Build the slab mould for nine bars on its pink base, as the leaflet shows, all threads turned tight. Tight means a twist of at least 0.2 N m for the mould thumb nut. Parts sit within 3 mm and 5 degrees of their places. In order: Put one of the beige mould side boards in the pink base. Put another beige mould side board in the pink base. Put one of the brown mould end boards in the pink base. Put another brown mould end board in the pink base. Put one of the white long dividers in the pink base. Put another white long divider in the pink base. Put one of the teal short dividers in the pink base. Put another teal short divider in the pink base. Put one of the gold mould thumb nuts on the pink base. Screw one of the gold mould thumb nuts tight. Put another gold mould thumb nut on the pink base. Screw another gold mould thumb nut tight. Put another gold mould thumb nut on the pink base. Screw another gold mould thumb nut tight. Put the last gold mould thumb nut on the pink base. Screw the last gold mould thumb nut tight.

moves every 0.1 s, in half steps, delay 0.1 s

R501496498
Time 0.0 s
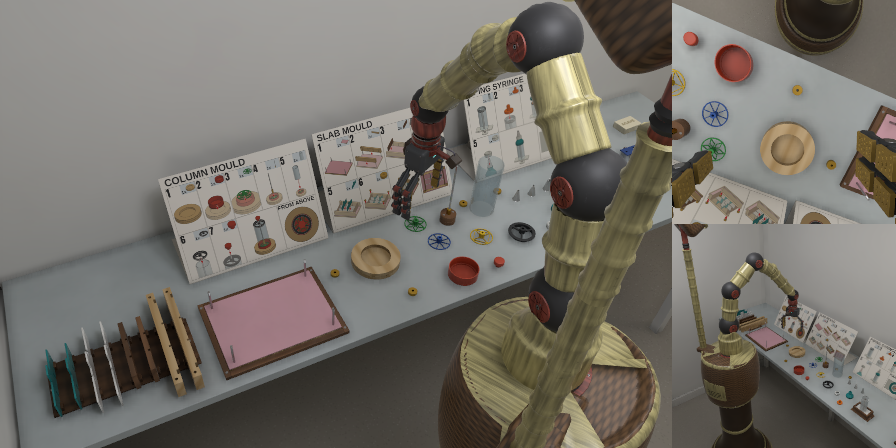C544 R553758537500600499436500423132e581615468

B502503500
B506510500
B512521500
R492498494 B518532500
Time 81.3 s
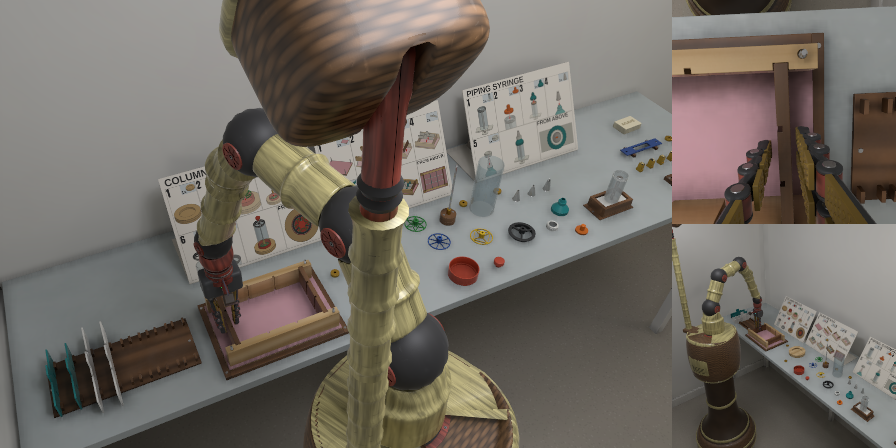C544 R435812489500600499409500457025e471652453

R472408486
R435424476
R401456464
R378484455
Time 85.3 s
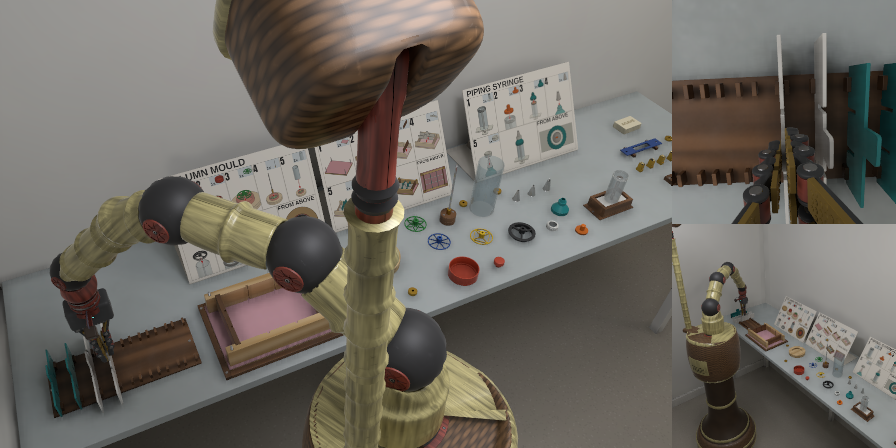C544 R367809464500600500409500458003e440670432

R504400499
R517388504500504500500
R542394513500512498500
R573424524498526499500
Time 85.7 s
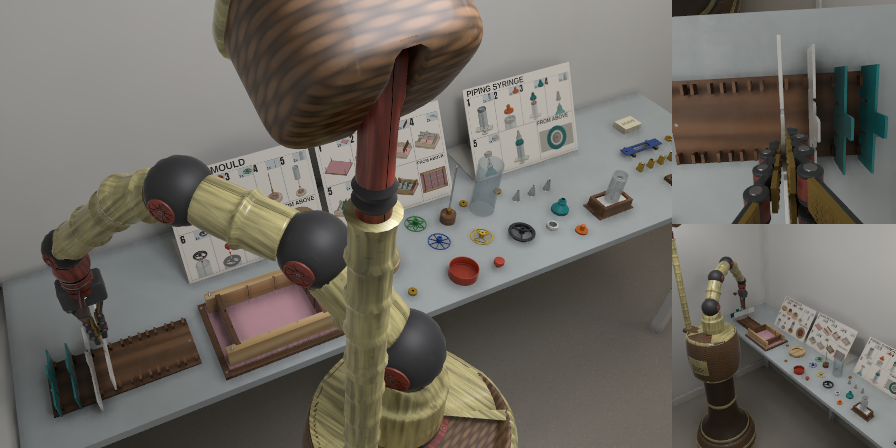C544 R369791465500600501409500459003e445657430

R598460532498542499500
R613490537498552499500
R616498539500556498500
R615496537500556498500
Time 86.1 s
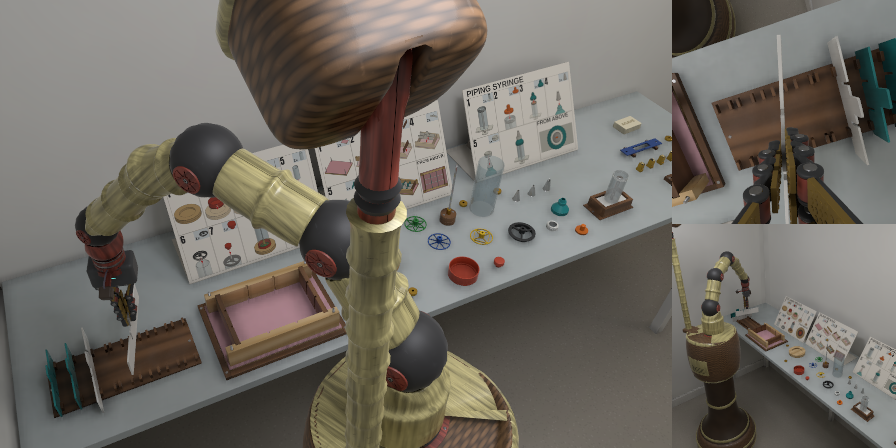C544 R388784471499600499401499487003e456645433

R617496536500558498500
R617496536500558498500
R617498536500556498500
R617498536500556498500
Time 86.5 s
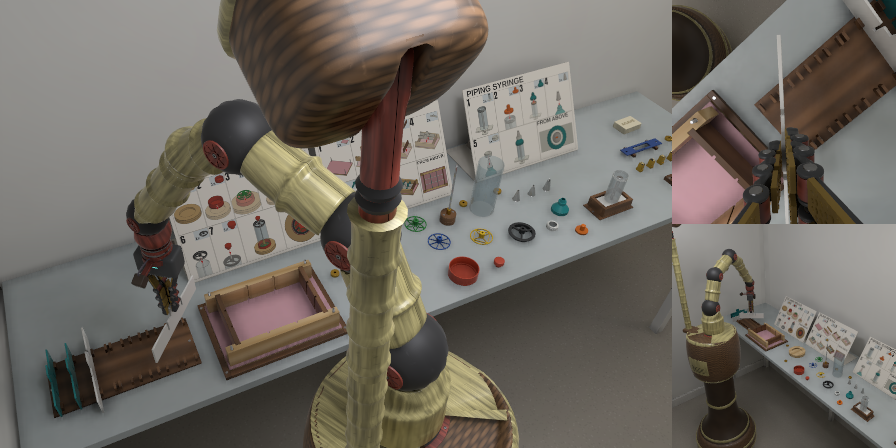C544 R411784478499600499404500527003e468637436

R618496538501556498500
R618496538501556498500
R615496537500556498500
R617498536500556498500
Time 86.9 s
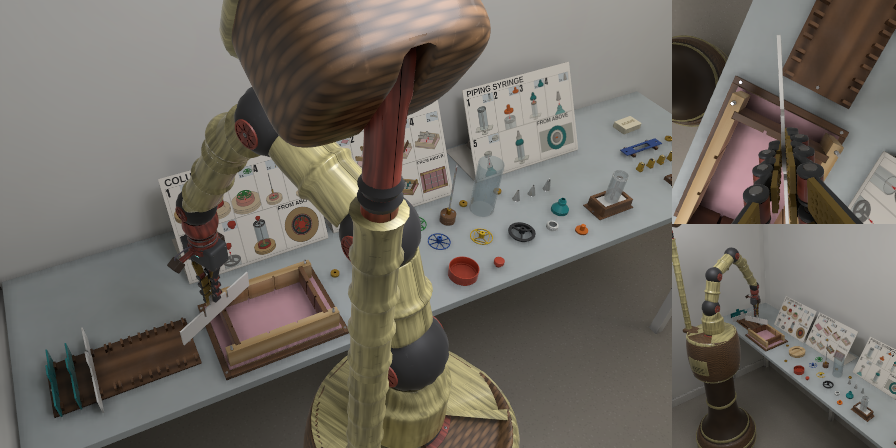C544 R434784486499600499421500562003e480632440

R617498536500556498500
R613504535500552498500
R602512534501542498500
R578526525501528496500
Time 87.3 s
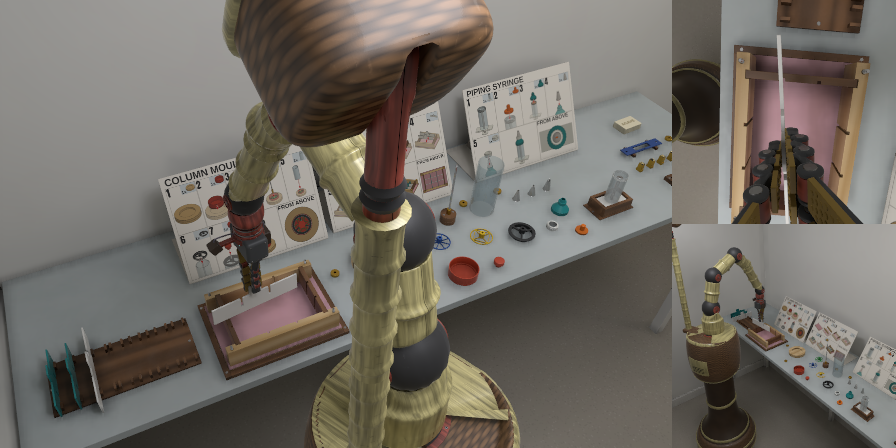C544 R457784493499600499450501586003e491629444

R542538513501514498500
R513538503
hold
hold
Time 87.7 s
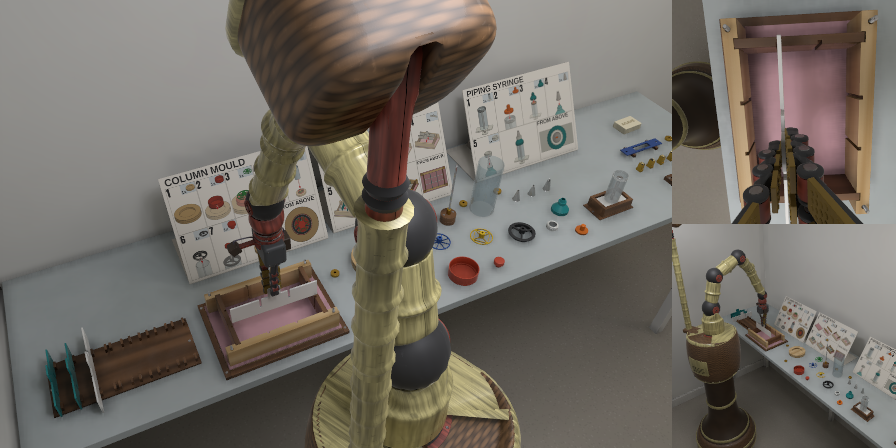C544 R464792495500600499458501591003e494632449

hold
hold
hold
hold
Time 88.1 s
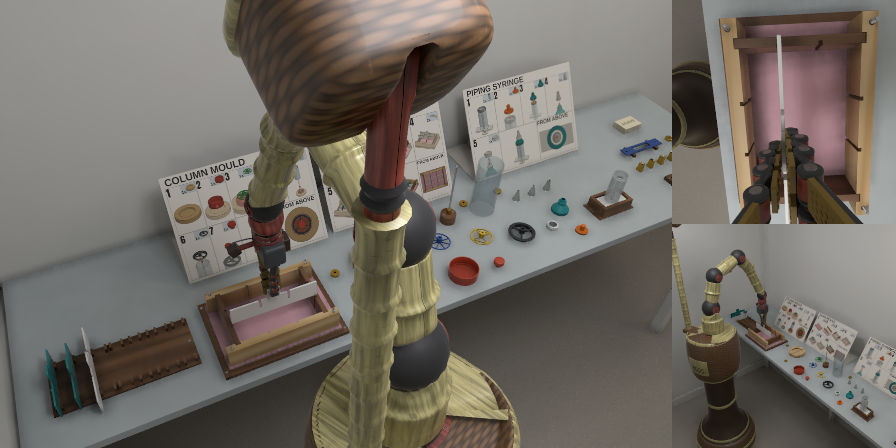C544 R464791495500600500458501591003e494632449

R500500498
hold
R500498498
hold
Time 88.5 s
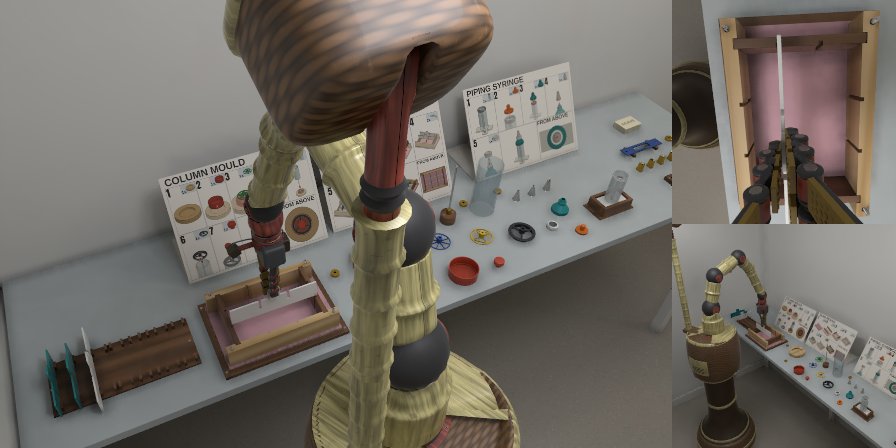C544 R464792495500600499458501591003e494633450

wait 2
R503498495
R503500493
R503502493
R501502496
R501502498
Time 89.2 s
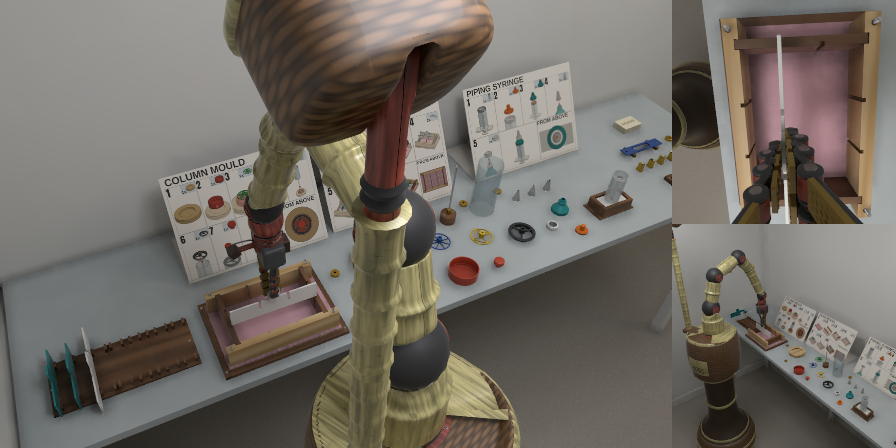C544 R464792495500600499458501591003e494633450

R502502500
R502502500
R502502500
R500504498
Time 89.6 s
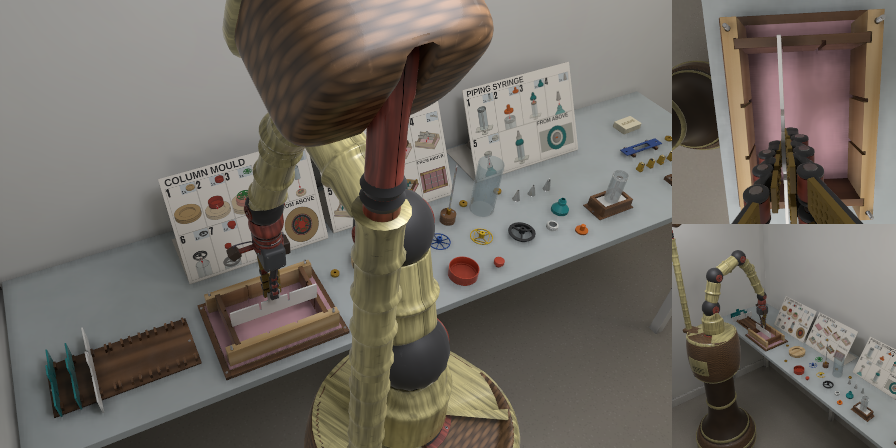C544 R464794494500600499458501591003e493634450

R501504498
R501502498
hold
hold
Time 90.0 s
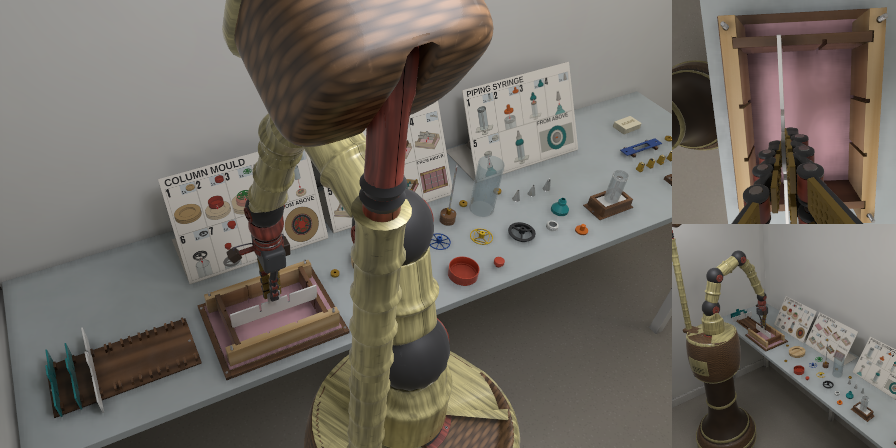C544 R464795495500600499458501591003e493634451

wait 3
R501496498
hold
hold
R501514498
R501530498
R503546495
R501546498
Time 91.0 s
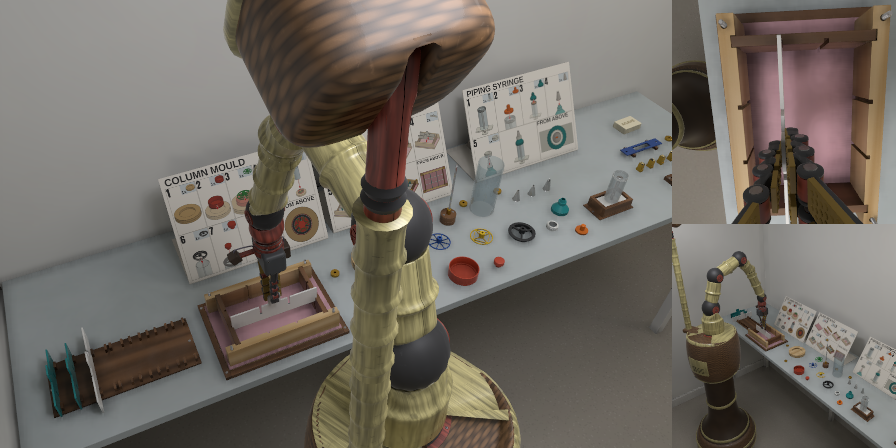C544 R464798494500600499457501590003e492637452

R503542497
R501530498
R501516498
hold
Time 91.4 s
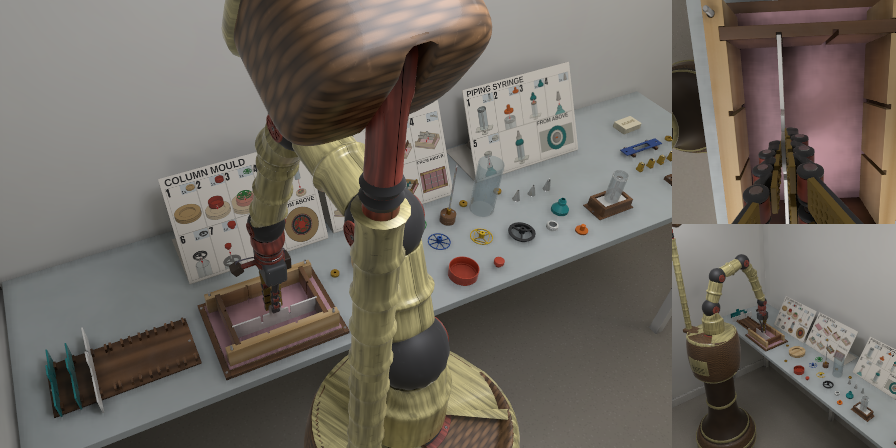C544 R464807494500600499457501591003e489643456

hold
R503500497500500500510
hold
hold
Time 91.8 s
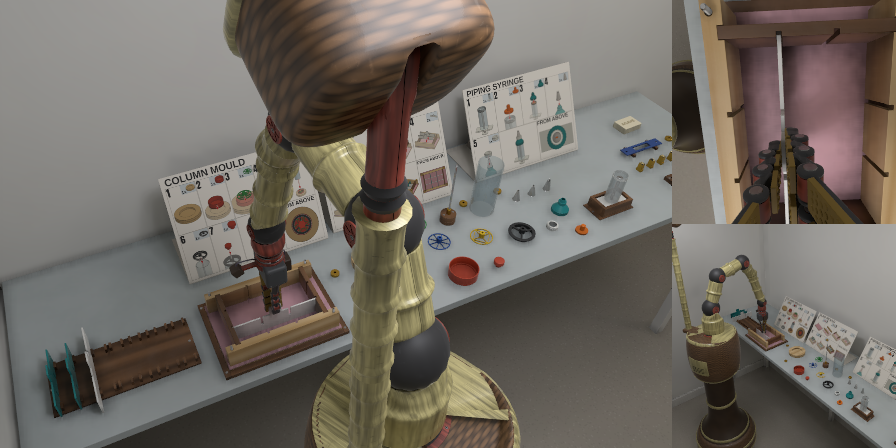C544 R464807494500600500457500591003e489643457

hold
hold
hold
hold
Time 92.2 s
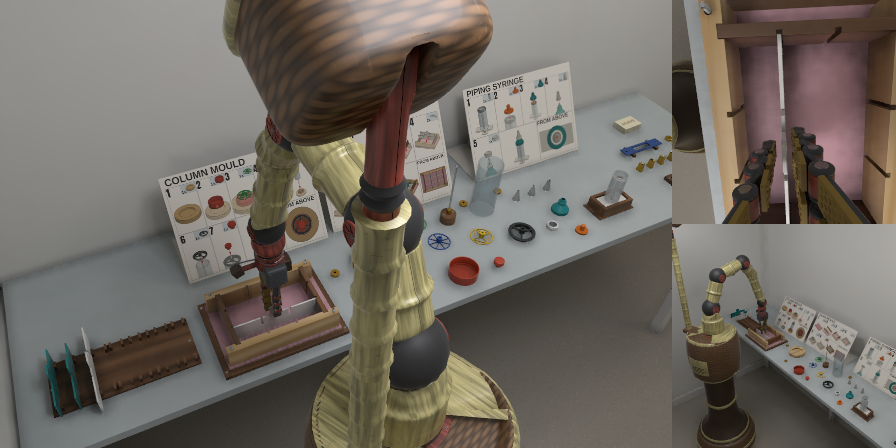C544 R464808494500600499458501591016e489643457

hold
R500474498
R495450497500498500500
R471434488502492500500
R441440477500482500500
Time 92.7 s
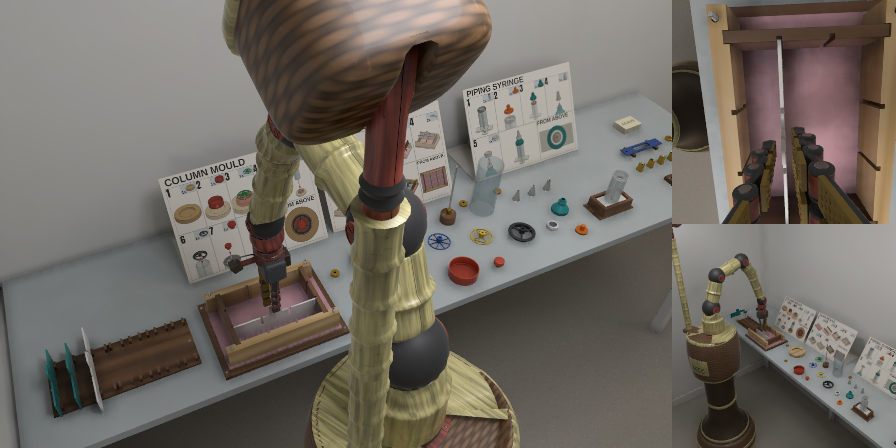C544 R464802494500600500457500590016e490640455

R408460466500466500500
R388484462500454500500
R380498460500448498500
R382498460498446500500
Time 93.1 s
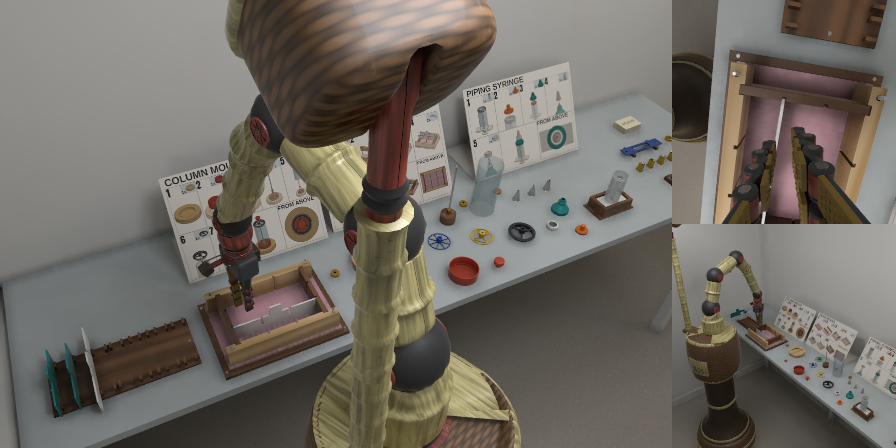C544 R445795488501600501436500577016e483636447

R383496458498444500500
R385496457499444502500
R385496457499444502500
R384496461499446502500
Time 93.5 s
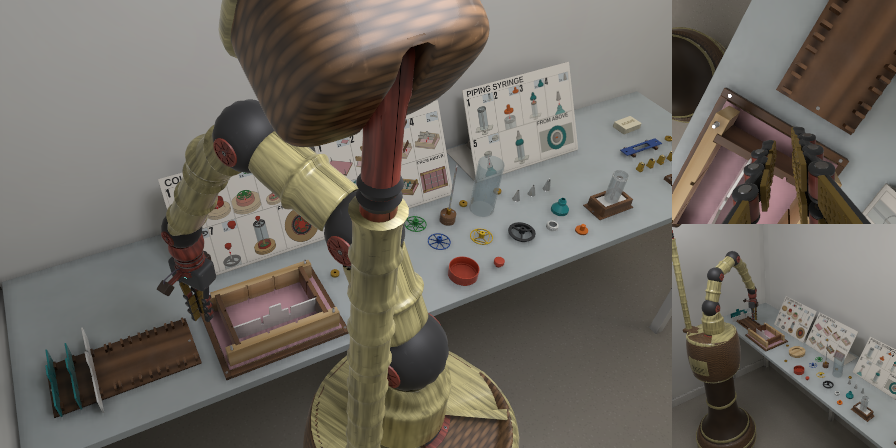C544 R421796480502600500412501547016e471641442

R382496462499446502500
R382498462499446502500
R384498461499444502500
R384496461499444502500
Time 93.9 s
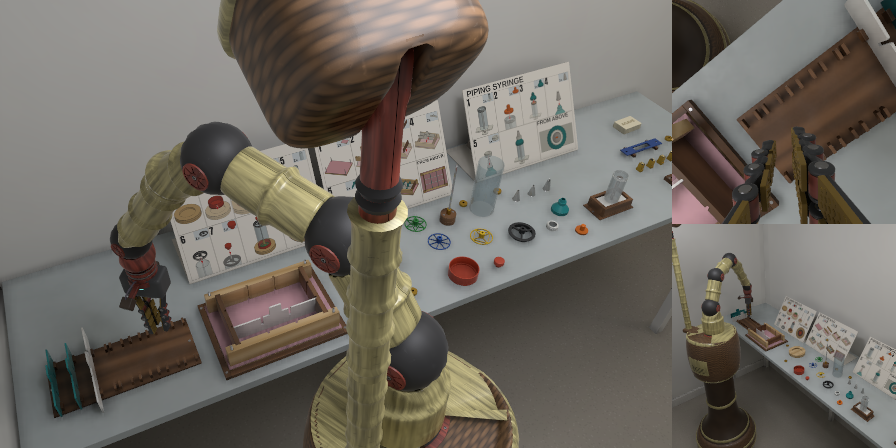C544 R397796472502600500401502511016e459647436

R386496461499446502500
R386496461500448502500
R388498462500452502500
R395498465499458502500
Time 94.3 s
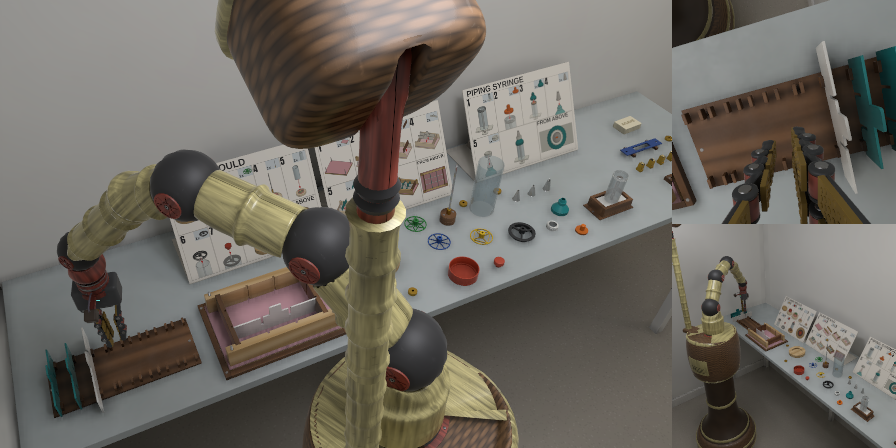C544 R373796464502600500403502474016e447656431

R420510474499472502500
R448520481499486502500
R479518490500494502500
hold
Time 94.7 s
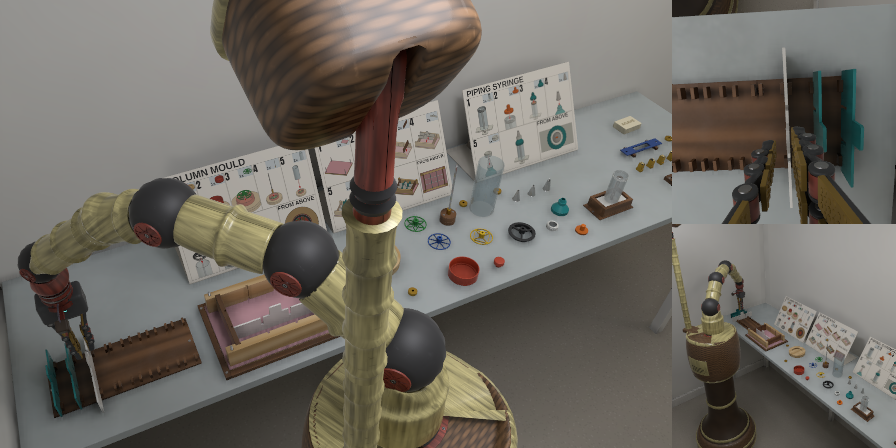C544 R357799459502600500410502457016e437668428

hold
hold
hold
hold
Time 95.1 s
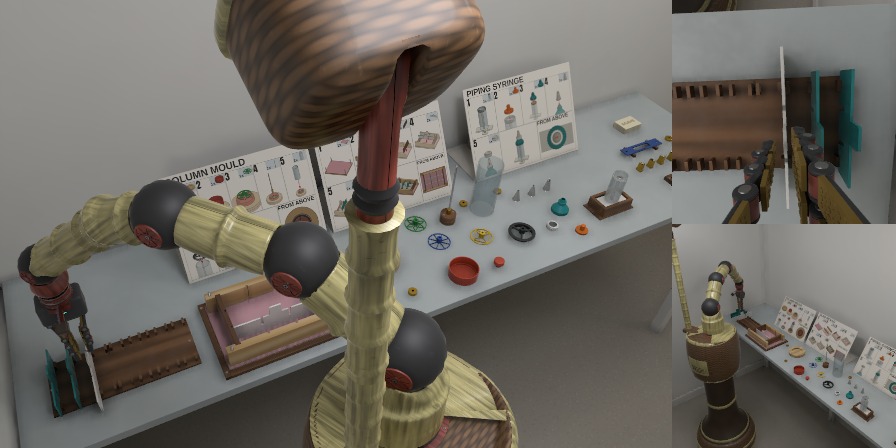C544 R358799459501600500410501457016e437668428

hold
R503496503
hold
hold
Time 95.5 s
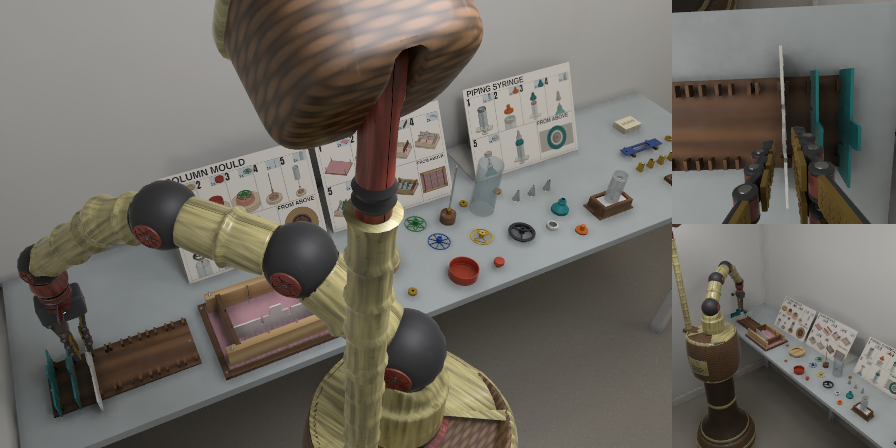C544 R357799459501600500410501457016e437668428

hold
R502520501500500502500
R502542501
R504556501
R500546502
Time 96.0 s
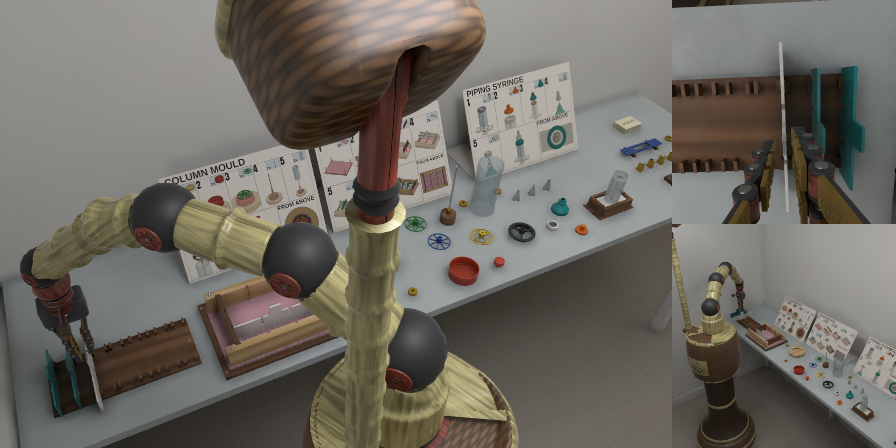C544 R358803460501600500410501457016e436671429

R502528501
hold
hold
hold
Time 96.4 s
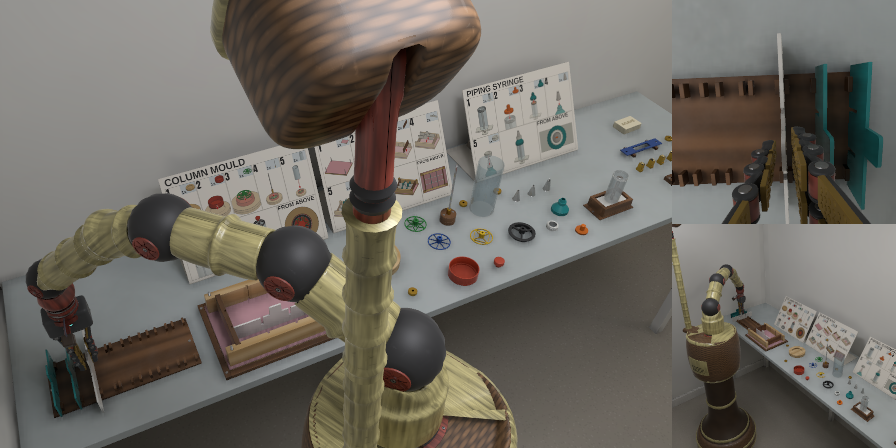C544 R357811460501600500410501457016e435676429

hold
hold
R502496500500502502484
hold
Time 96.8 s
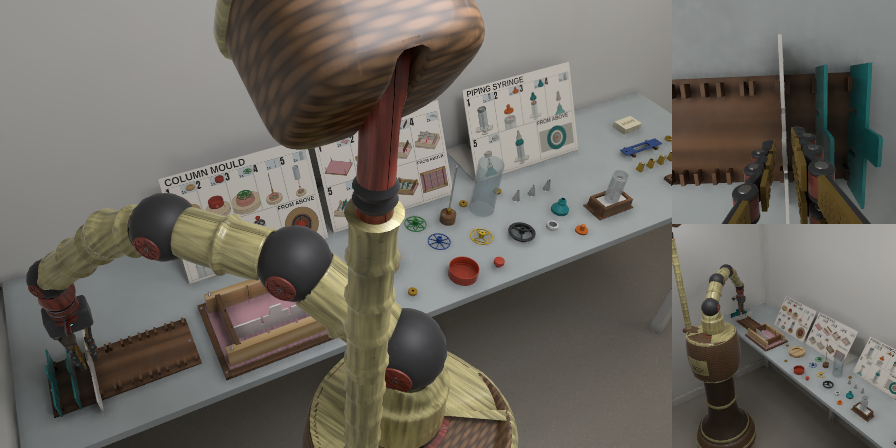C544 R357810460501600500410501457016e435676429

R504496499500500500500
hold
hold
hold
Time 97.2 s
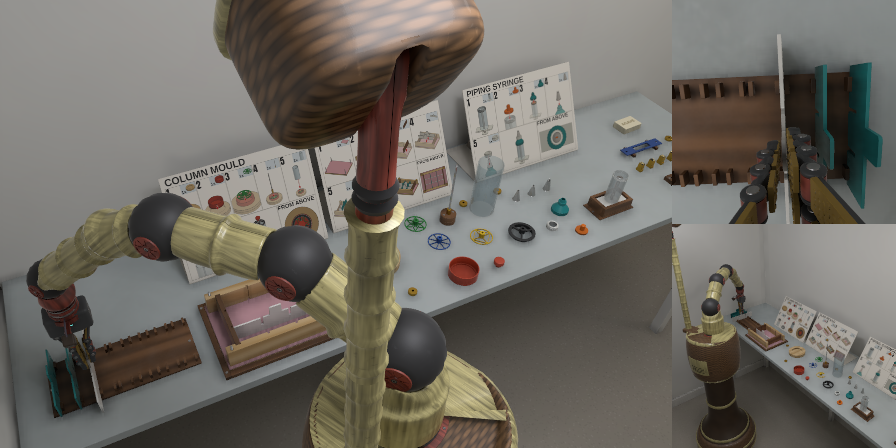C544 R357810460501600500410501457004e435675429

hold
hold
R504492499
R504472499
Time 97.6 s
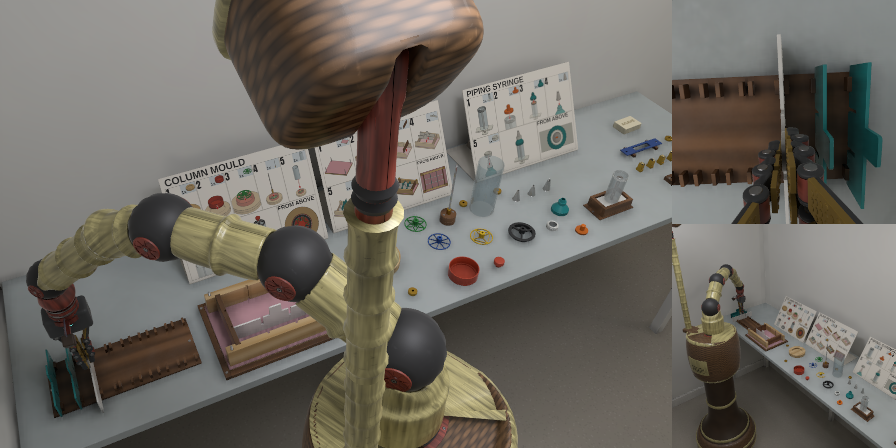C544 R357810460501600500410501457003e435675429

R502446500
R502414501
R507392503
R521382510498506500500
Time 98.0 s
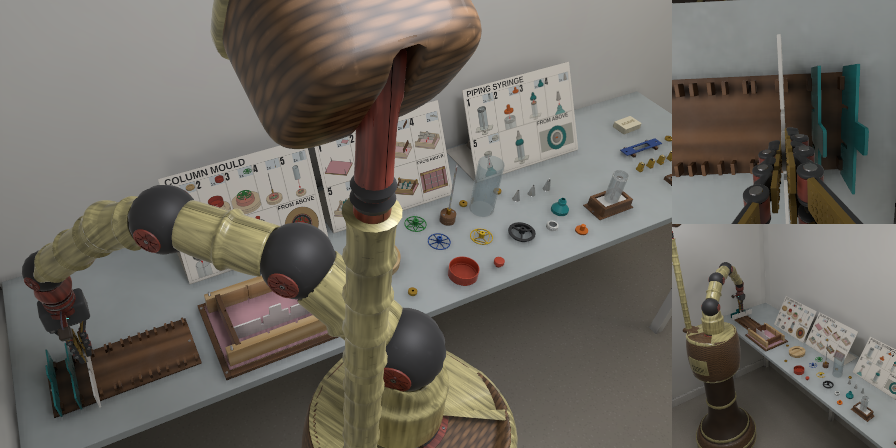C544 R357802460500600501410500457003e437669428

R543390519498516500500
R576428536498530499500
R600466549500542498500
R615494553500550498500
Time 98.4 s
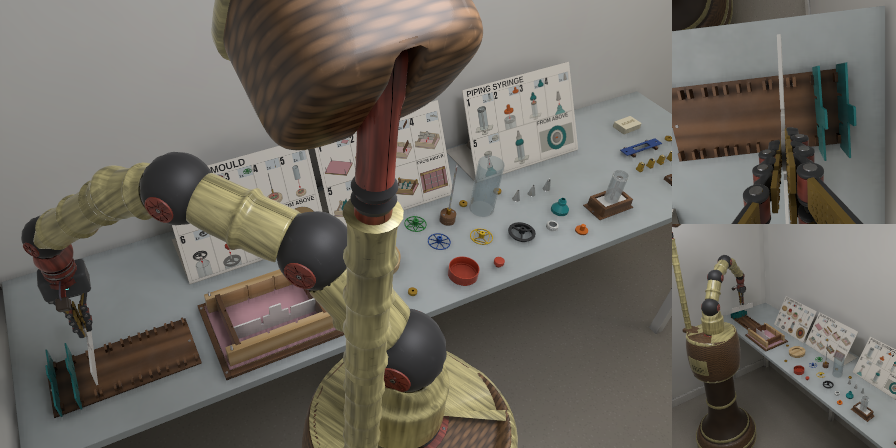C544 R364782463499600500406499467003e446652429

R613496554500552498500
R615496551500552498500
R615496551500552498500
R615498551500552498500
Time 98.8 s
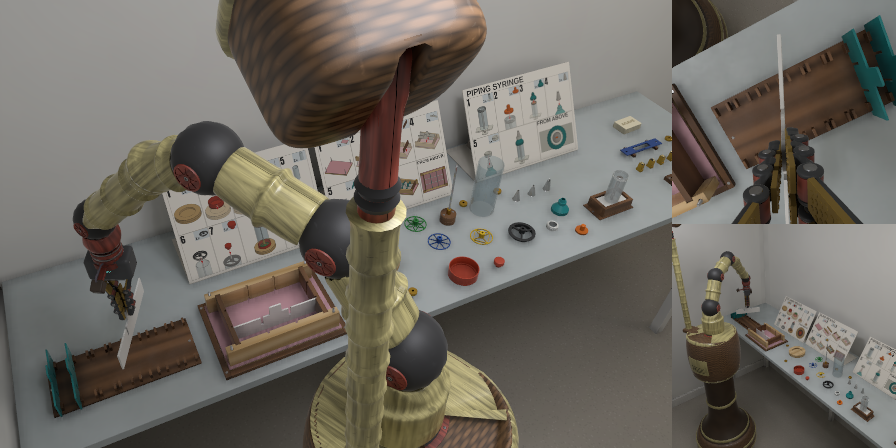C544 R387781474500600500400500502003e458643434

R613496554500554498500
R613498554500552498500
R613498554500552498500
R615498553500552498500
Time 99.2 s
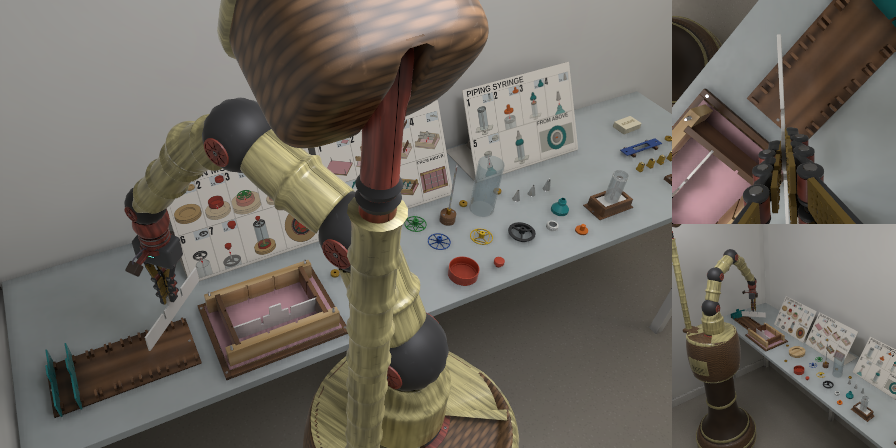C544 R409781484500600499407500538003e469637439

R613496552501552498500
R613496552501552498500
R613496552501552498500
R615498553500552498500
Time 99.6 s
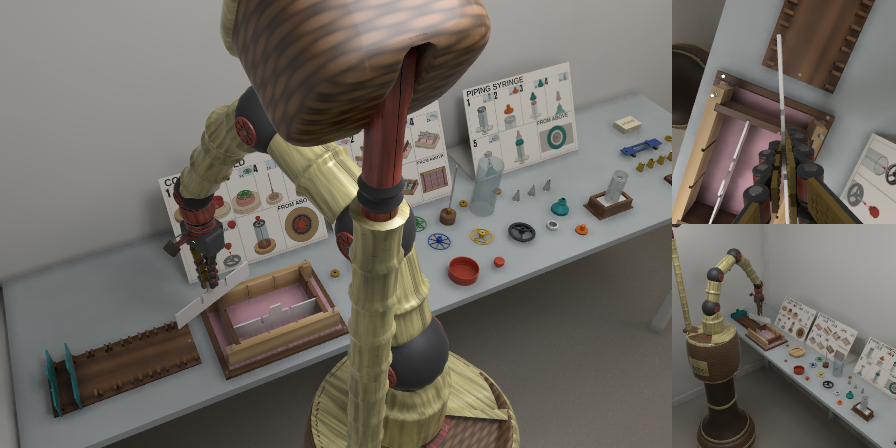C544 R431781495500600499427500568003e481633444

R611502552500548498500
R597518545500538498500
R578536535501524498500
R545548518501512498500
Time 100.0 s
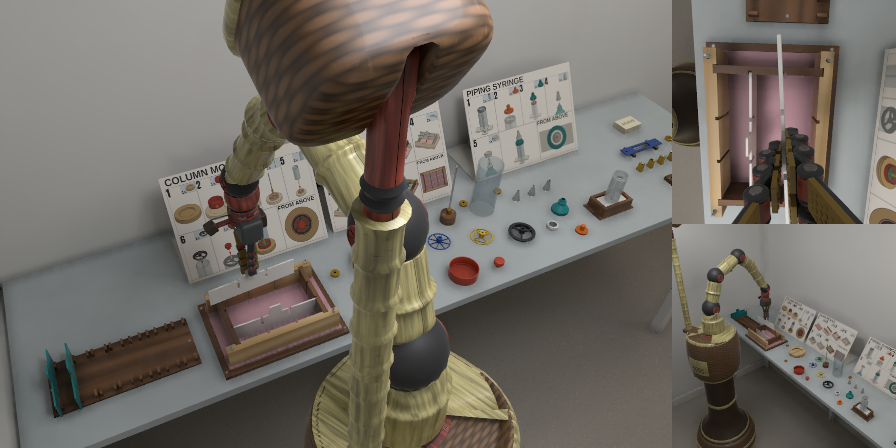C544 R453783505500600498453501588003e491632450

R516546507
R500528498
R497510497
hold
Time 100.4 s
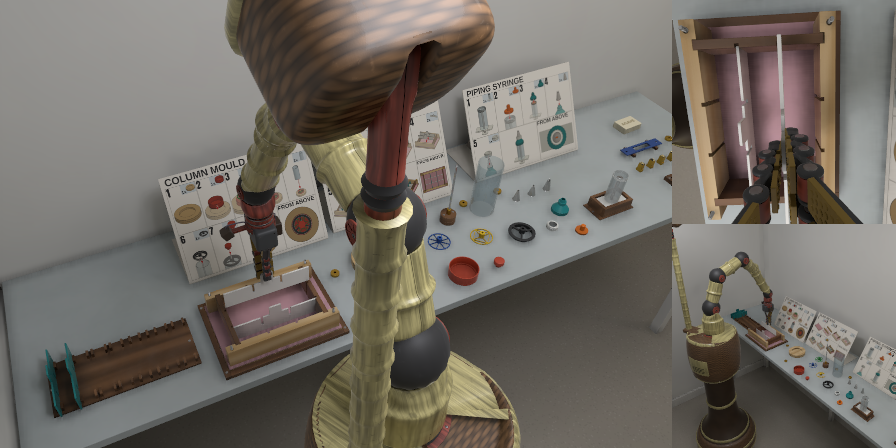C544 R459792507501600498458502591003e491637456

hold
hold
hold
hold
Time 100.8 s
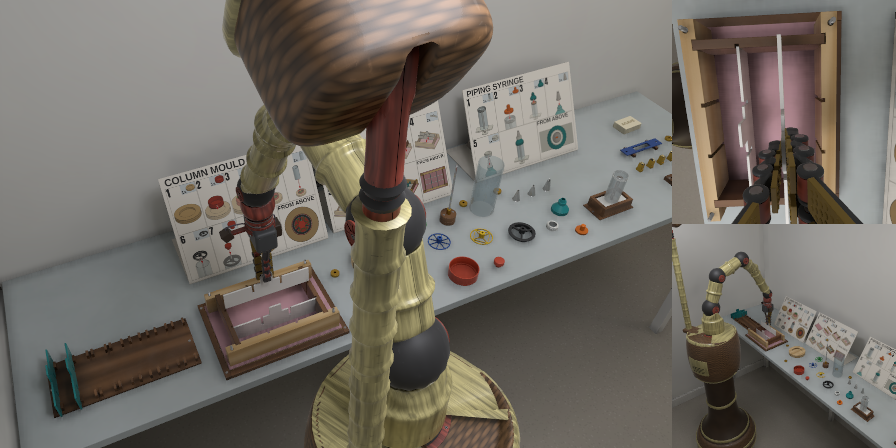C544 R459792507501600499458501591003e491637456

R499496496
R499496496
hold
hold
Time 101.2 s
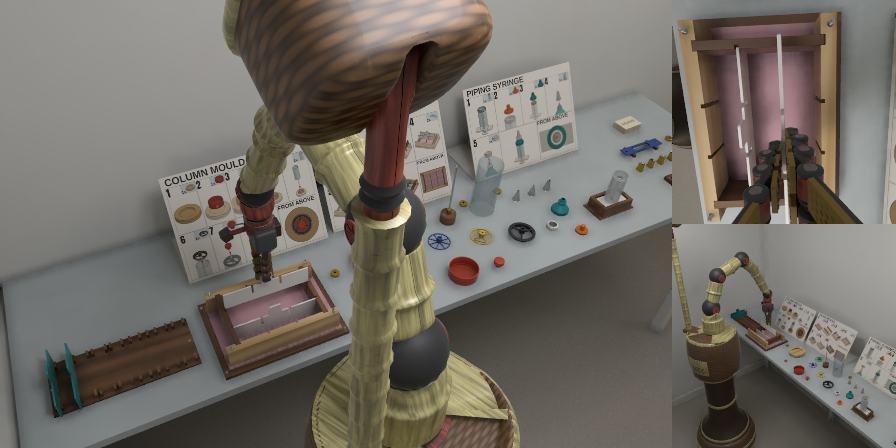C544 R459792507501600499458501591003e491637456

R501500496
R503504493
R503504493502500500500
R501502498
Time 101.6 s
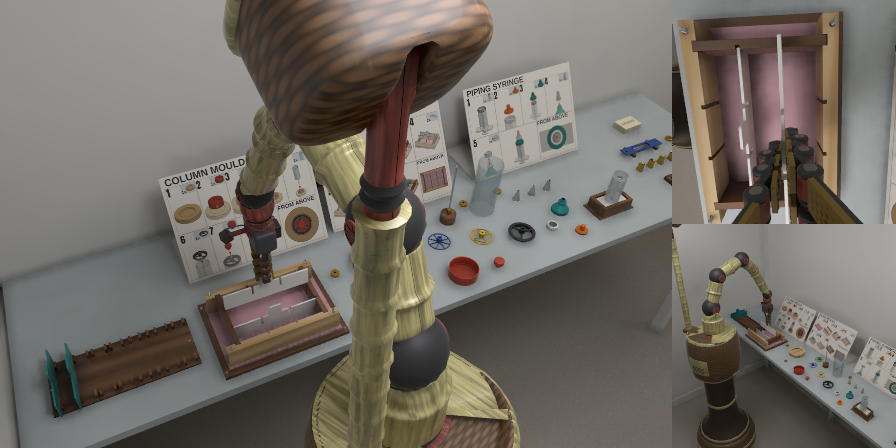C544 R459793507501600499458501591003e491638456

R501502498
R501504498
R501504498
R501504498
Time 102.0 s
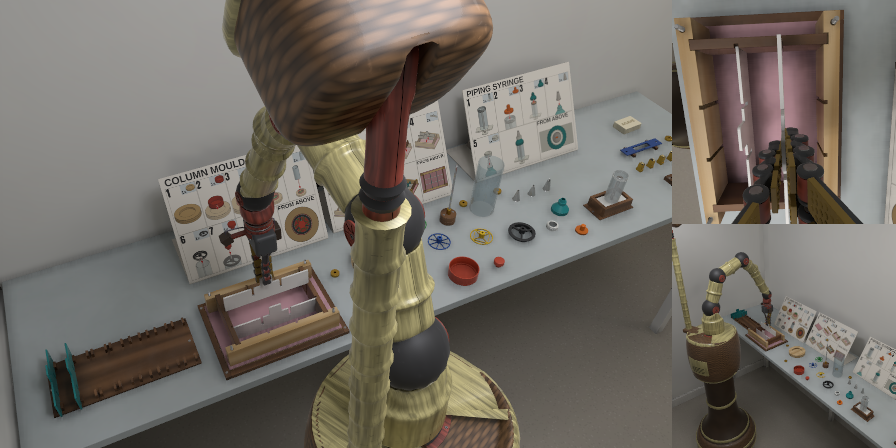C544 R459794507501600500458500591003e490638456

R501502498
hold
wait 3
R503496495
hold
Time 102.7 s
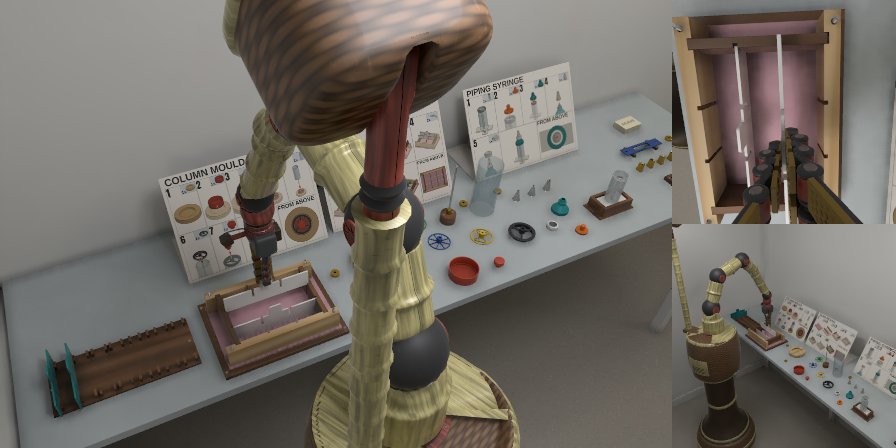C544 R459795507501600500457500590003e490639456

hold
hold
hold
R501514498
R501532498
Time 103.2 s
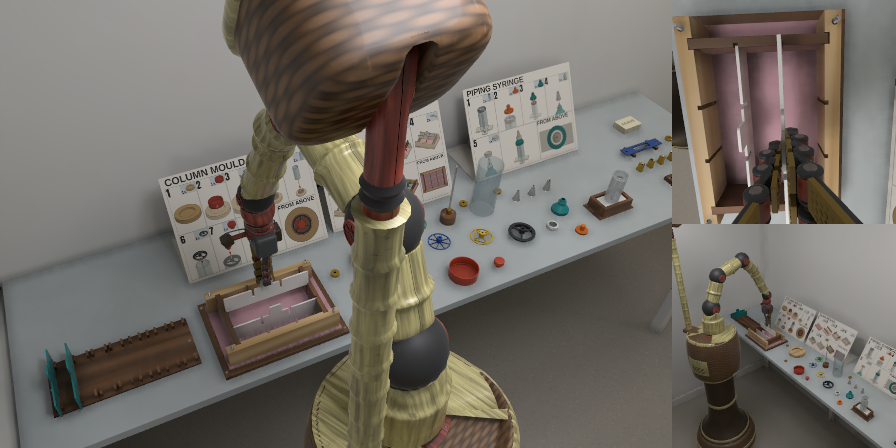C544 R459795506500600500457500590003e490639456

R501546496
R501546496
R503540495
R503532495
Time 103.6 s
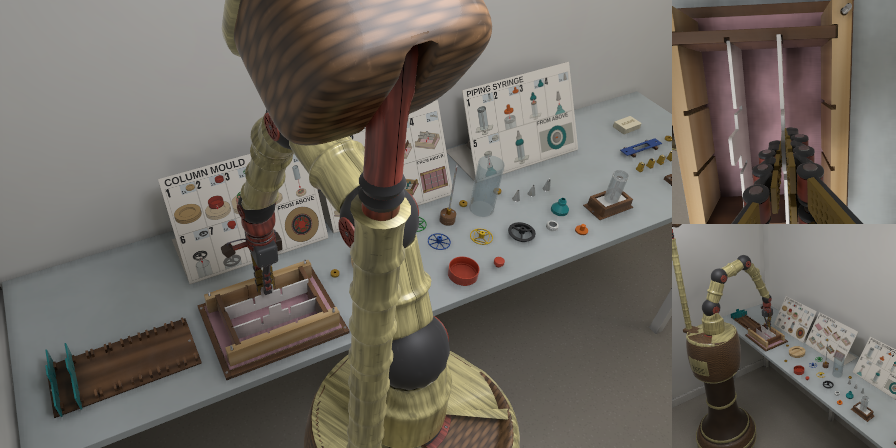C544 R459804506501600500457500590003e488644459

R503516495
hold
R503500495
hold
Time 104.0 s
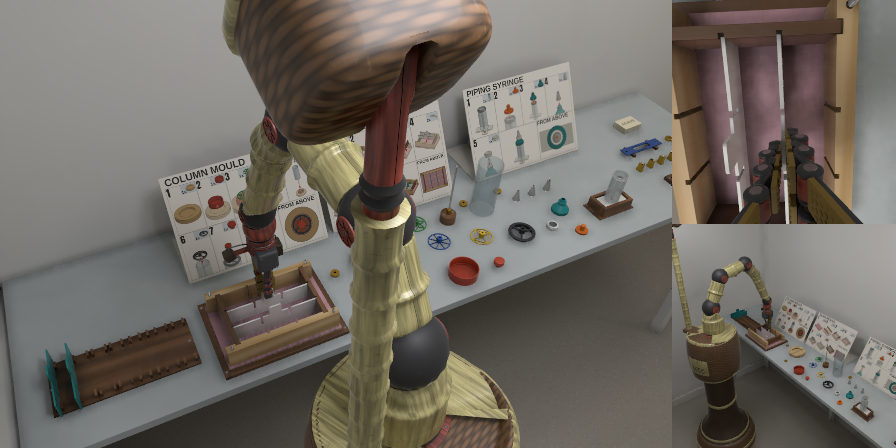C544 R459807507501600500457500590003e487647461

hold
R503500495498500500510
hold
hold
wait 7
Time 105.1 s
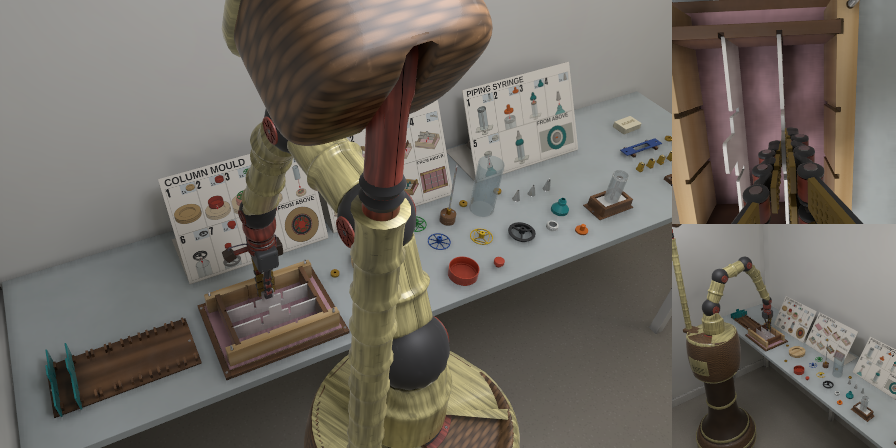C544 R459807506501600500457500590006e487647461

hold
hold
hold
hold
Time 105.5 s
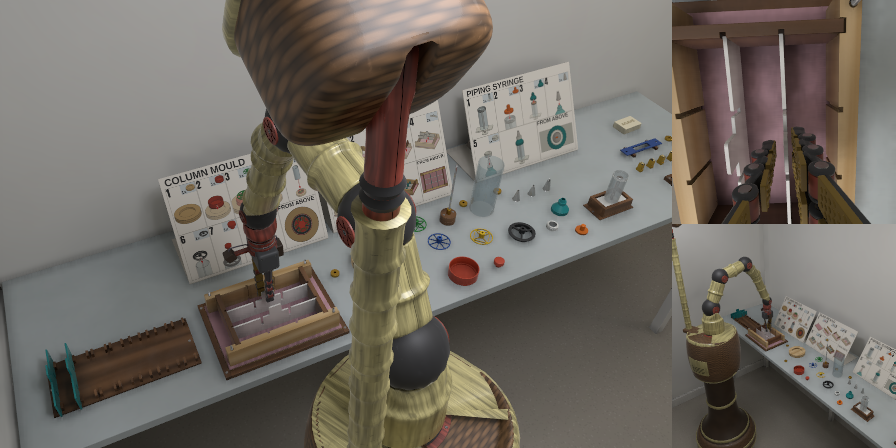C544 R459808506500600499457501590016e487648461

R500474498
R497452497
R474434488500494500500
R450440471500486500500
R415458460500472500500
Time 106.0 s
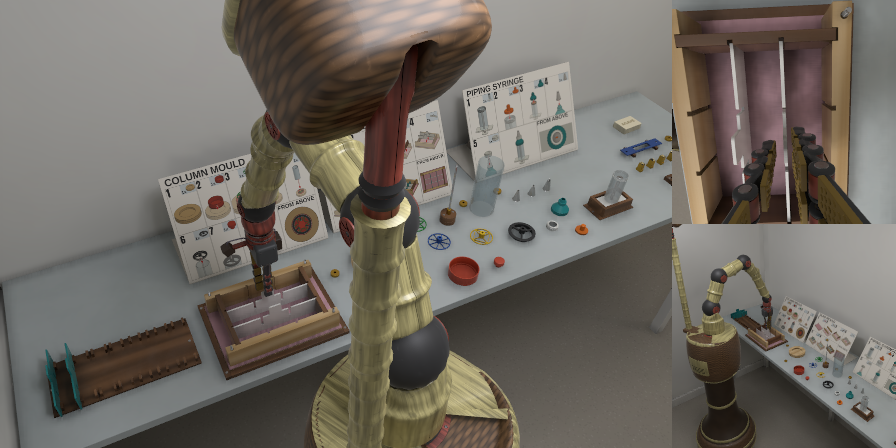C544 R458801505500600499456501590016e488642458

R395482449500460500500
R386496445500454500500
R386498445500452500500
R391496446498450500500
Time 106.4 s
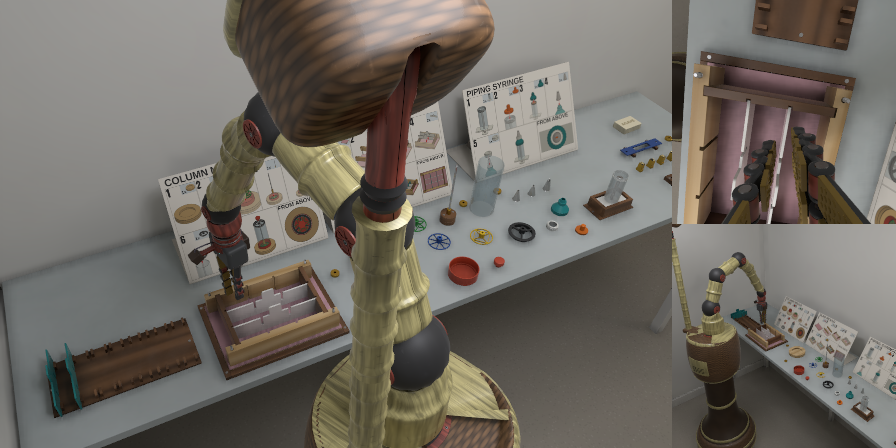C544 R438796497501600500436501577016e479641451

R391496446499450502500
R391496446499450502500
R391496446500450502500
R389496448500450502500
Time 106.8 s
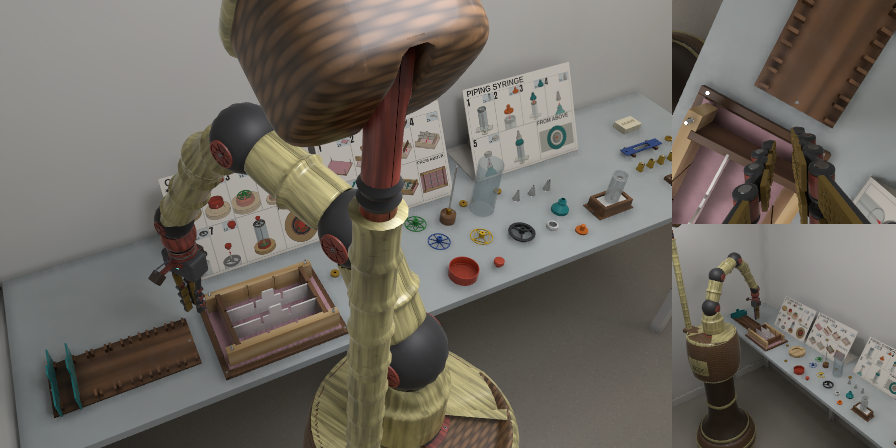C544 R416796486501600500414501551016e467644444

R391498447499450502500
R390496450499450502500
R391496447499450502500
R391494447499450502500
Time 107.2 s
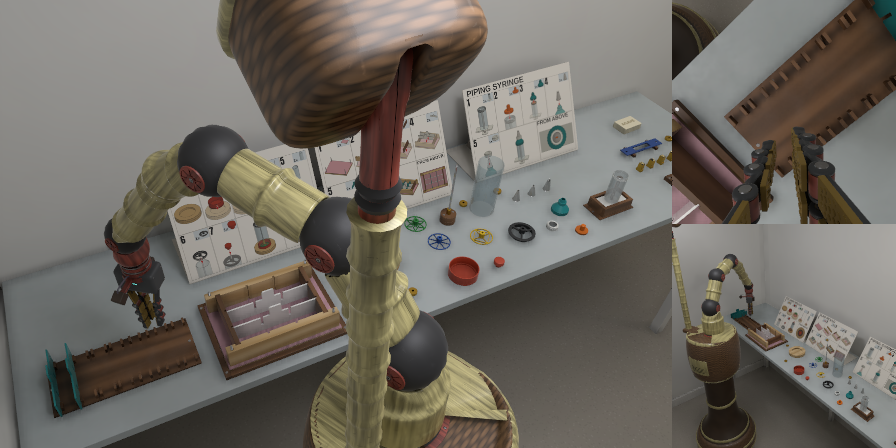C544 R393796476502600500402501518016e455650437

R391496447499450502500
R391496447500450502500
R391496447500452502500
R395496449500456502500
